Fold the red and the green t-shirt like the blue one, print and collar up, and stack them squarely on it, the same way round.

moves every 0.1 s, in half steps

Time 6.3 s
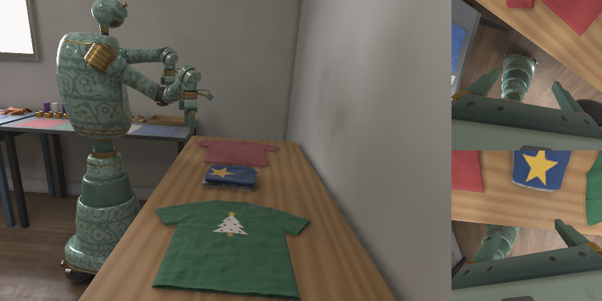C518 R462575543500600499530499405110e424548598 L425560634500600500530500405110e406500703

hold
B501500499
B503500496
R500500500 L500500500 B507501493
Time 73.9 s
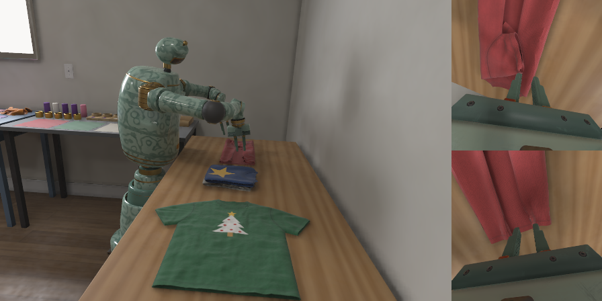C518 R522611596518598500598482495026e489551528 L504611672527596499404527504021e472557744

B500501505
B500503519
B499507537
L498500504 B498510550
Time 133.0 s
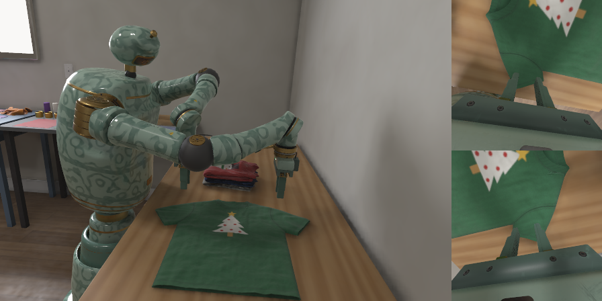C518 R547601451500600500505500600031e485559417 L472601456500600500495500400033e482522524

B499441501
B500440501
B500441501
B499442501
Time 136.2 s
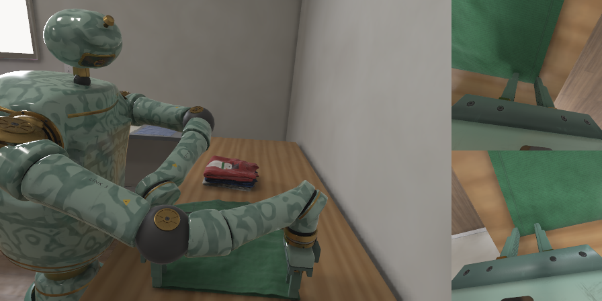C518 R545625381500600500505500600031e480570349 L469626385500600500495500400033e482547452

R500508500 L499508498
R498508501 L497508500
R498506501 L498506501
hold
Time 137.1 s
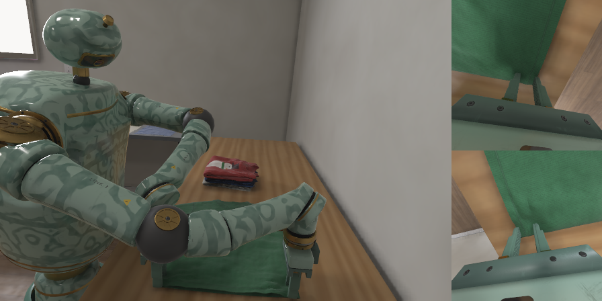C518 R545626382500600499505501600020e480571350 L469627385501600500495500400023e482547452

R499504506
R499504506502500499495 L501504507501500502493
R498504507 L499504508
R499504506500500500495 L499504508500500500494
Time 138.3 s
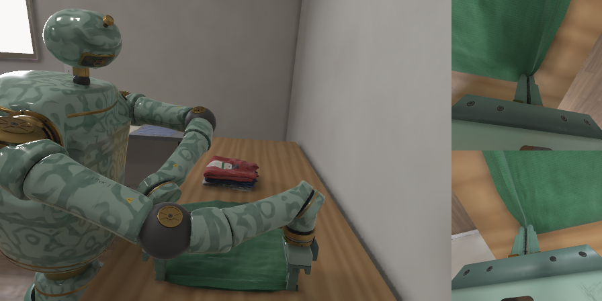C518 R545626385500600500505500600004e480571352 L469627388500600500495500400003e484547455

hold
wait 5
R500492503502500499500 L499494506500500500500
R498480507500500497500 L499482508
R498470507499500496500 L499470508499500498500
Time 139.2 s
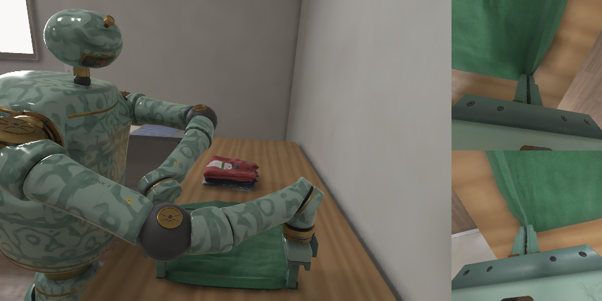C518 R545623385502600500505500600004e480571351 L469625389501600500495500400003e484545455

R496466508 L499466508500500497500
R498464507500500497500 L498464507
R499462506501500494500 L497462505500500497500
R498460504501500494500 L498460504
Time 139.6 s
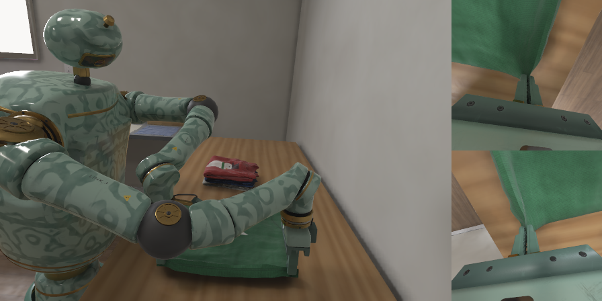C518 R545616387505600500505500600004e480568349 L469617390503600500495500400003e484539457

R497458503501500494500 L498458504500500497500
R498454501499500496500 L497456503500500497500
R498450501499500496500 L497452500
R497446500498500494500 L497446500497500497500
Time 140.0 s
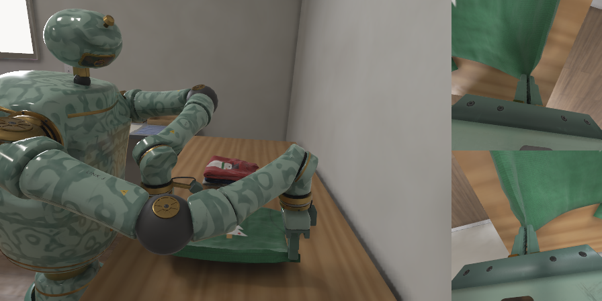C518 R544605387510600499505500600004e481564347 L469607390504600499495500400003e484532458

R497442500496500493500 L496442501497500497500
R497438500496500493500 L496438501497500497500
R497436500496500493500 L496436501497500497500e496466514
R496434501496500493500 L496434501496500495500e494462515
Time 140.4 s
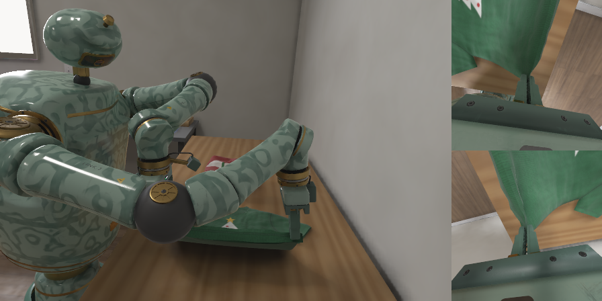C518 R544592387516599496505503600004e482557344 L468593390507600497495497400003e483523460

R497432503496500493500 L498434501496500495500
R497432500495500494500 L497434500496500495500
R497434500495500494500 L497436500497500497500
R497438500496500493500 L496438501496500498500
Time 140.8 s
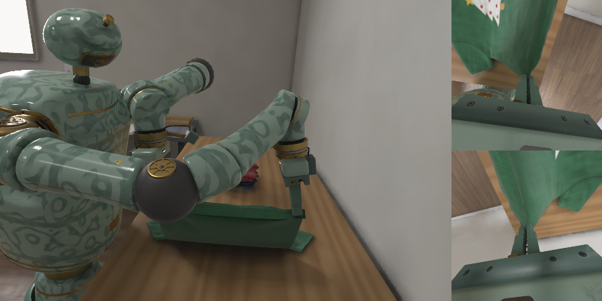C518 R543577387521598493505506600004e482548344 L468579390510599494495494400003e480513463

R497442500496498493500 L496442501497500497500
R497444500496498493500 L497446500497500497500
R497446500496500493500 L496448498497500497500
R497448500498500494500 L497448500497500497500e488476507
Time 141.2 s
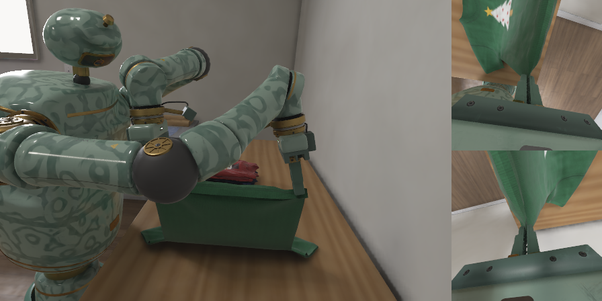C518 R543565387527596491505508600004e482540343 L467567390513599492495492400003e477506465

R497448497498500494500 L496448498497500497500e488478507
R497448497498500494500 L497450497497500497500e485476504
R496448495498500494500 L496450495499500496500e483474501
R496450495496500493500 L495450494498500494500
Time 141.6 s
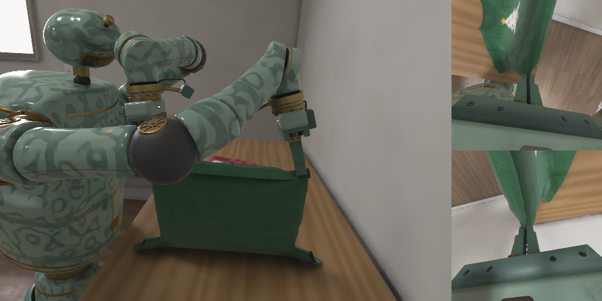C518 R542554386531595490505509599004e481533343 L467556390515598490495491401003e474501466

R498452494496500493500 L496452493
R499452493498498494500 L496452493497500497500
R498452491498498494500 L496452493497500497500
R495452491498500494500 L496454493497500497500
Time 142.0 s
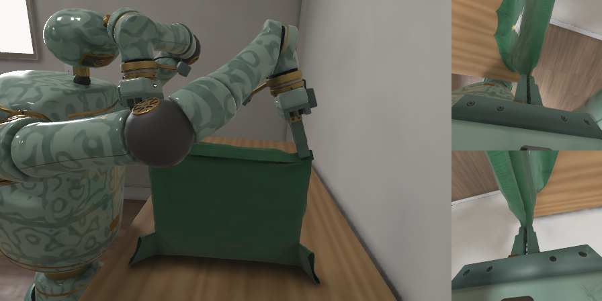C518 R542544384535593488505511599004e480527343 L467545388517598488495489401003e470495466

R495452491499500493500 L495454491497498497500
R498454491499500493500 L497454490497498497500
R498454488498500494500 L497456490497500497500
R497454490498500494500 L497456490499500496500
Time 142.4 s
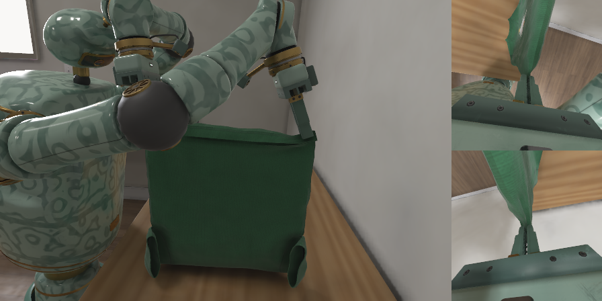C518 R542534382539591487505512599004e478521343 L466535386520597487495488401003e465491465

R497458490498498494500 L495456488499500496500
R495458488498498494500 L497458487497500497500
R497458487498500494500e487472497 L497460487497500497500
R500458487498500494500e486468499 L497460487499500496500e482494484
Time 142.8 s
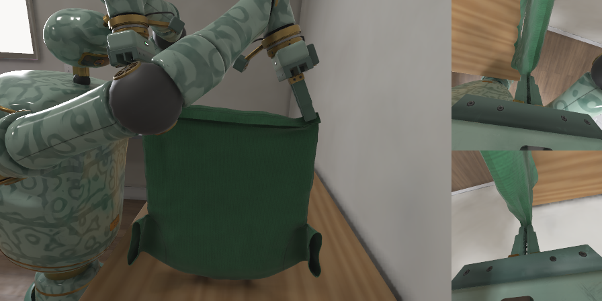C518 R541525379543589486505513599004e476515343 L466526383522596486495487401003e460488462

R497460487499500496500 L495462488499500496500e488500482
R497462487499500496500 L497462487497500497500e489502480
R498466488498500494500 L497466487497500497500e488498482
R498478494 L496478493e490498488
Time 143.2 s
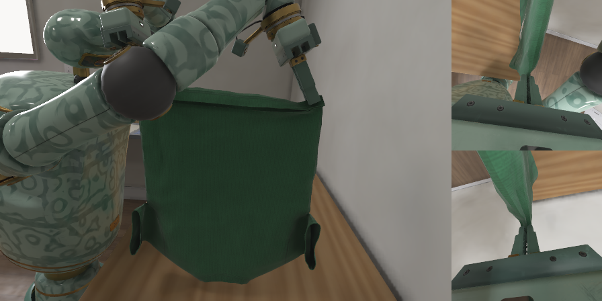C518 R541517377546587485505514599004e474511343 L466519380525596485495486401003e457487458

hold
hold
L500500500
hold
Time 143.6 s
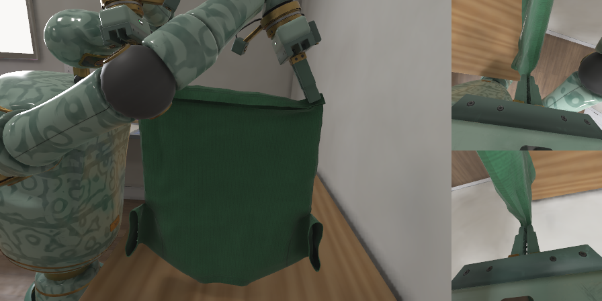C518 R541517377546587485506514599004e474510343 L466518380525596485495486401003e456487457

R497498500
hold
hold
hold
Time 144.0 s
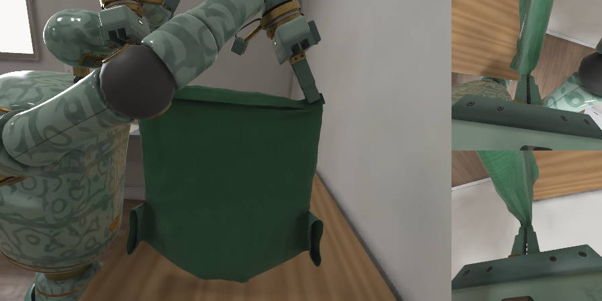C518 R541517377546587485506514599004e474510343 L466518380525596485495486401003e457487457

hold
R500504503 L498504504
R499512506 L499512506
R500518510 L500516510
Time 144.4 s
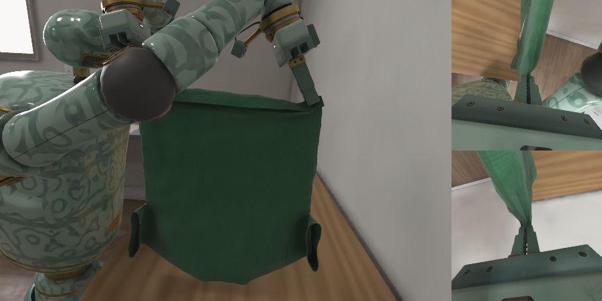C518 R541519377546587485506514599004e474511342 L466520381525596485495486401003e457488458

R500520513 L499518514
R498520517500498500500 L498520517
R499522521 L500522518
R500526526 L500526526
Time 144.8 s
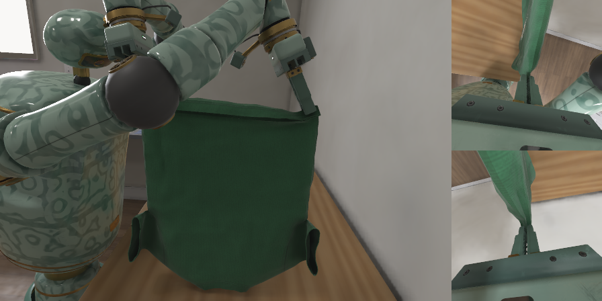C518 R541524381546587485505514599004e475514343 L466525385525596485494486401003e461489462

R501530530 L501530533
R500532538 L502532540501500504500
R501534546 L501534546501500507500
R502536547 L501536548501500507500
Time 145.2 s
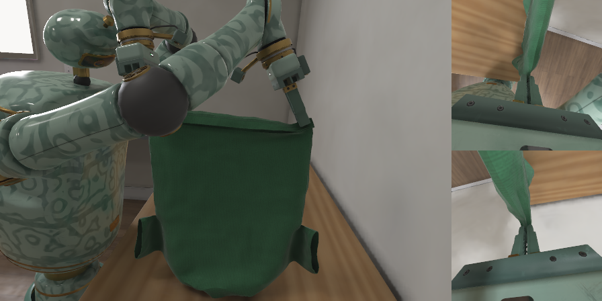C518 R542531390546587485505514599004e478517346 L466533393522596485495486401003e467491471

R502536547 L502536547501500504500
R501536546 L500536544501500504500e529522538
R499534542 L501534543501500504500
R500534541 L501534543501500504500
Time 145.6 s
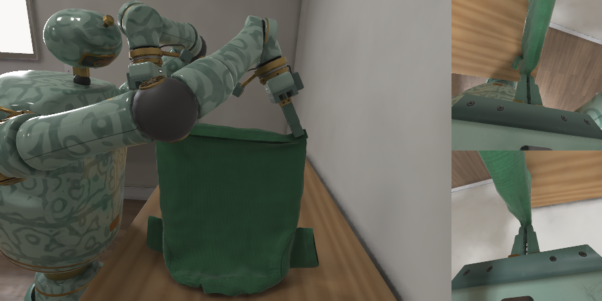C518 R542539400546587485505514599004e480520351 L467541403519597485495486401003e473495480

R501534543 L501534543501500504500
R501534543 L501534543501500504500
R501534543 L501534543499502506500
R501534543 L501534543
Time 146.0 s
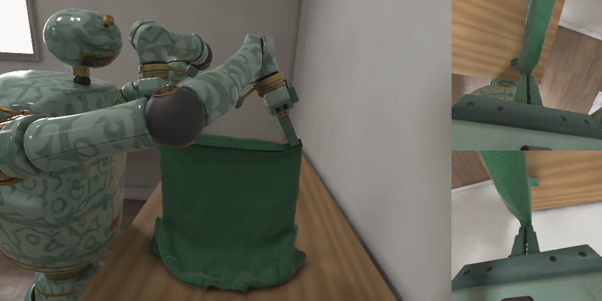C518 R543547409546587485505514599004e483524358 L467549413515598485495485401003e477500490

R501534543 L501534543500500503500
R499534542499500498500 L500534541500500503500e516530544
R499534542 L500534541499500506500e515534540
R501534543497500500500 L501534543e511532542
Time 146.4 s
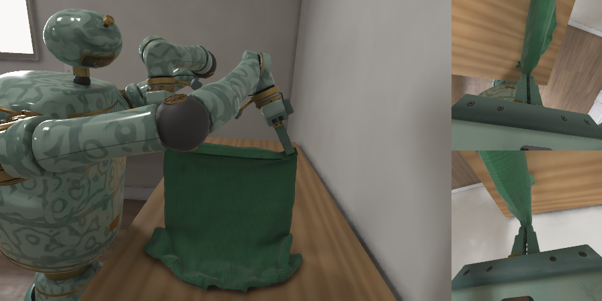C518 R543555418547587485505515599004e484528365 L468557422512598484495485401003e480506499

R501532543 L501534543500500503500e510534544
R500532544 L500532544500500503500e507534546
R501534543 L501532543500500503500e503532544
R501534543499500498500 L501534543498500504500
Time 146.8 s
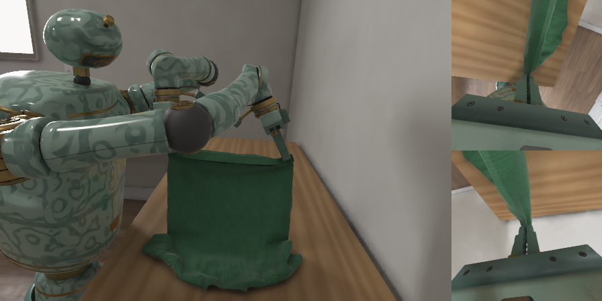C518 R543563428546587484505516599004e485532374 L468564431510598483495484401003e481514509

R501534543497500500500 L501534543
R500534544 L503534544500502503500
R500530541 L502532540500502503500
R500518526 L499520524
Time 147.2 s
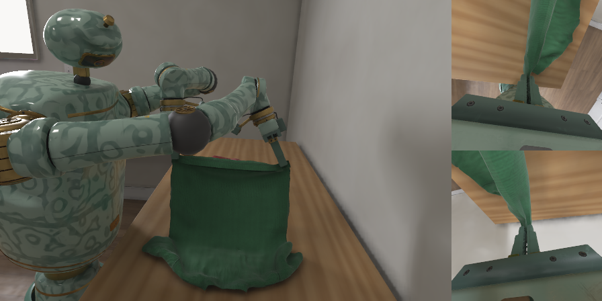C518 R544570437546587483505517598004e484536384 L469572440508598482495483402003e480522520

hold
hold
hold
hold
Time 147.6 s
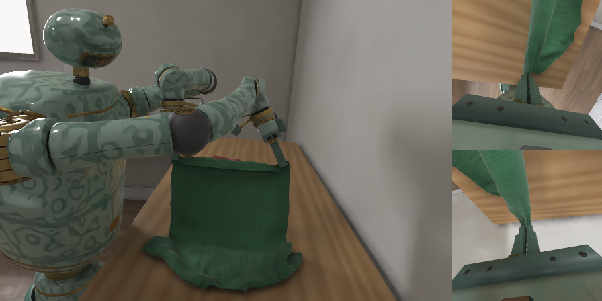C518 R544570437546587483505517598004e484536385 L469572440508598483495483402003e480522521

hold
hold
hold
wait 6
R499500498 L499498498 B500501500
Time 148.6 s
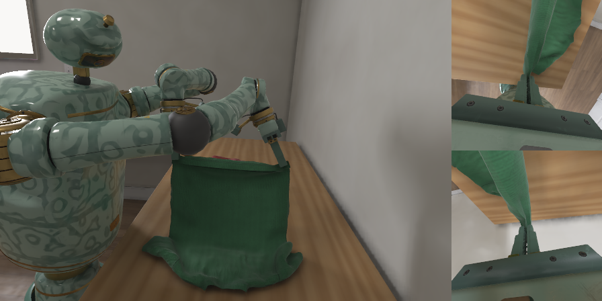C518 R544570437546587483505517598004e484536385 L469572440508598483495483402003e480522521

R499500496 L499498496 B500502500
R499500493 L499500493 B500504500
R498498488 L500500490 B500505500
R498498488 L498498488 B500506500
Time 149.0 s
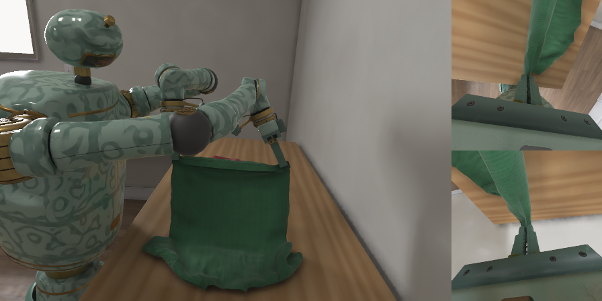C518 R544570437546587483505517598004e484536384 L469572440508598483495483402003e481522521

R499498486 L497498484 B500508500
R498500481498500501500 L498498481 B500510499
R499500480 L499500480 B499511499
R498500478 L498500478 B499511499
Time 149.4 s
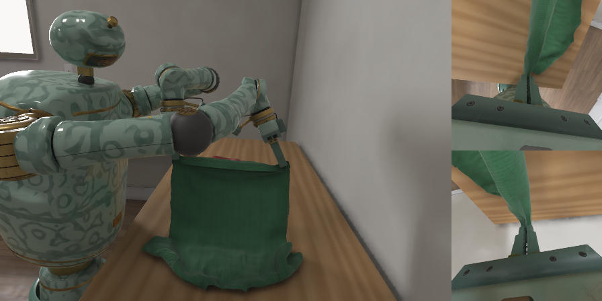C518 R544570437546587482505517598004e485536385 L469572440508598483495483402003e482521520

R497498474 L498498476 B500512500
R498498473 L498498473 B500514500
R500500474 L498500473498498501500 B500515499
R498500473 L497498471e509502467 B500515499
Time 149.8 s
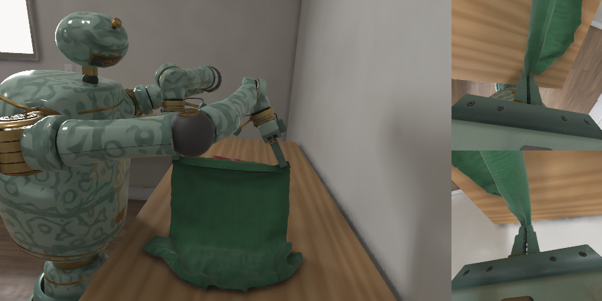C518 R544570437546587482505517598004e485537384 L469572441508598483495483402003e484520520

R497498468 L497498468e508500465 B500515499
R499498467 L498498466e508500465 B499516499
R499498470 L497498468 B499517499
R497500471 L496498470 B499517500
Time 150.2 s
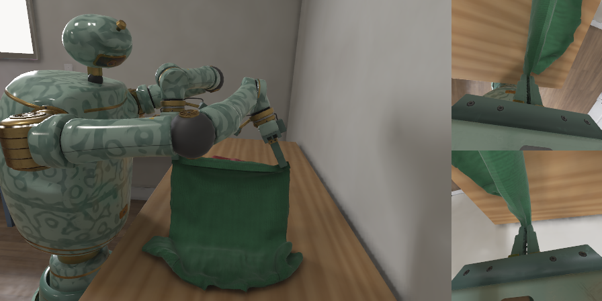C518 R544570437546587482505517598004e486537384 L468572440507598483495483402003e486520519

R497498468 L499498470 B500516500
R499498467 L499500467 B500516499
R499498467500498500500 L499500467 B500516499
R497500471 L497498471 B500516499
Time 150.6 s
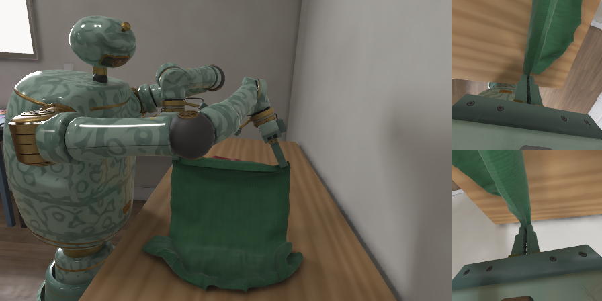C518 R544570437546587482505517598004e485538384 L469572440507598483495483402003e487519519

R497498471 L497498471 B500516500
R498498473 L497500471 B499515500
R500498474 L498500473 B499514499
R498498476 L497498474e501504476 B500512499
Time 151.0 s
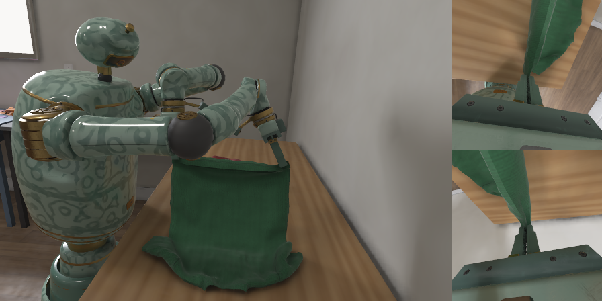C518 R544570437546587482505517598004e485538385 L469572441507598482495483402003e487518519

R499500477 L498498476e501506476 B500511499
R499500480 L499500480 B500511500
R496498483 L499500483 B500510500
R499498486 L497498487 B500508500
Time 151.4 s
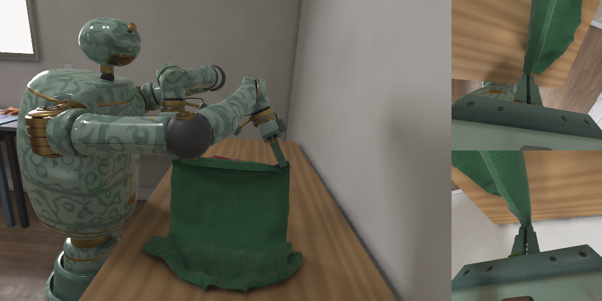C518 R544570437546587482505517598004e484539386 L469572441507598482495483402003e488519519

R499500486 L499498486 B500507499
R498500488 L498498488 B500506499
R499498493 L498498494 B499504500
R499498496 L497498497
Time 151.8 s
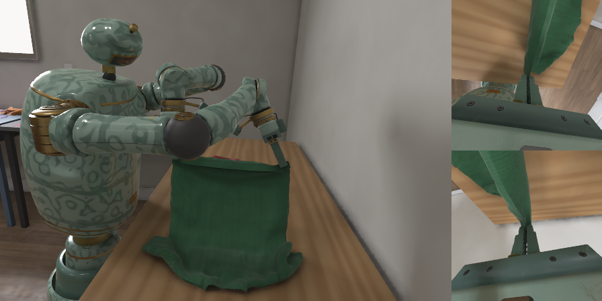C518 R544570437546587482505517598004e483539386 L469572441507598482494483402003e488518519

hold
hold
L500500500
hold
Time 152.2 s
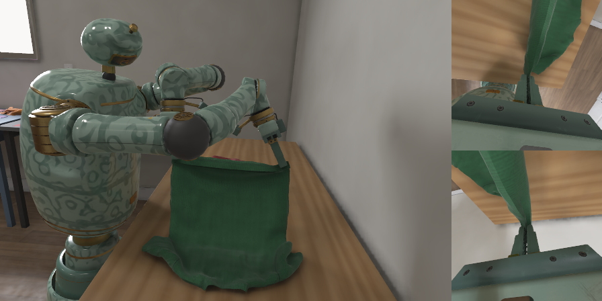C518 R544570437546587482505517598004e483539386 L468572441508598482494483402003e487518519

hold
hold
hold
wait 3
R499514524 L501514523498500501500
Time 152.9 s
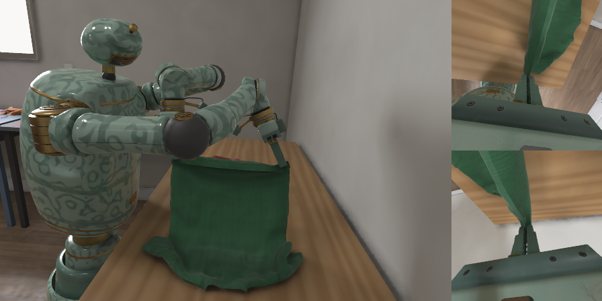C518 R544570437546587482505517598004e483539386 L468572441508598482494483402003e488518519

R502528547 L502528547497500503500
R503534557 L504534559495500504500
R502534556 L502536556497500503500
R501536551 L499536550497500503500
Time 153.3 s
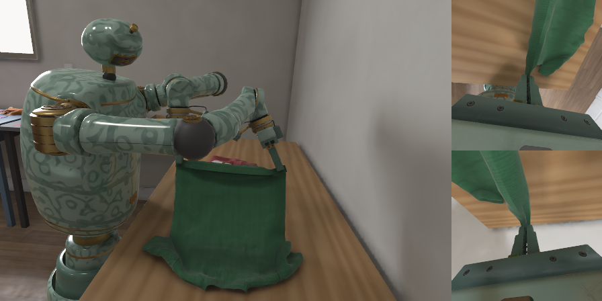C518 R544578449546587482505518598004e485542395 L469580453506598479495479402003e490525531

R501536548 L501536548496500501500e504546559
R501536548 L504536549494500502500
R501538548 L502538547494500502500
R501538546 L501538546495502504500
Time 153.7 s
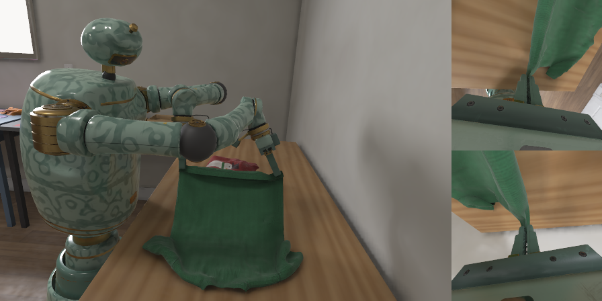C518 R545587460546587482505517598004e486547405 L470588463504597475495475403003e490535545

R501540546 L500540544495502504500
R501540546502500499500 L501542546494500502500
R500542544503500497500 L503542544494500502500
R500542541 L502542540494500502500
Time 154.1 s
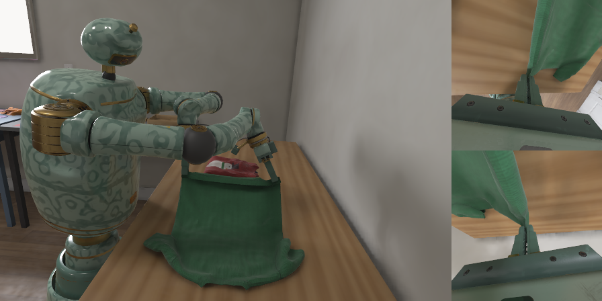C518 R545596469546587483506516599004e485552415 L470598473501596471495471404003e486545559

R500542538504498499500 L500542538493500501500
R501540536 L501540536491500502500
R501540533503500500500 L500540531493502504500
R500538528 L502538527494502502500
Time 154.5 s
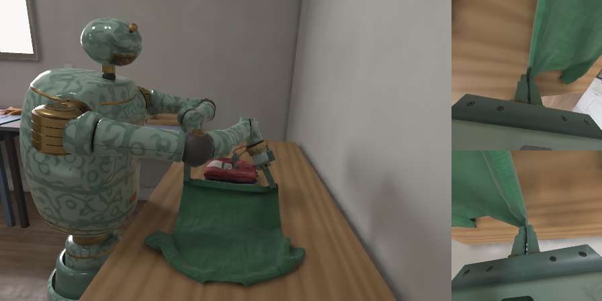C518 R546605477546588485505514599004e483556423 L471607481499594466494466406003e478556571

R500536526503500497500 L502538524493500501500
R501536523503500497500 L501536523493500501500
R499536521503500500500 L499536521493500501500
R501534520503500500500 L501536517494500502500
